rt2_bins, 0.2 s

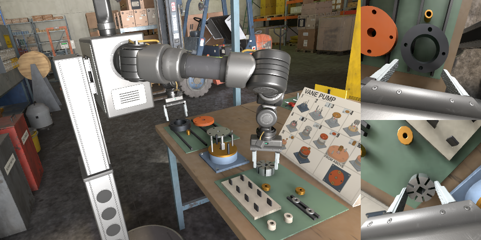R 468 -396 30, 0 0 -100, -70 71 0, 68. L 401 247 62, -2 -25 -97, -99 10 -1, 110. Base. Camera -148 -1005 575, 39 85 -37, 89 -45 -11

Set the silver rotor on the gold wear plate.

0 128 128 131 128 128 128 121 128 128 128 128 128 128 0 128 128 128
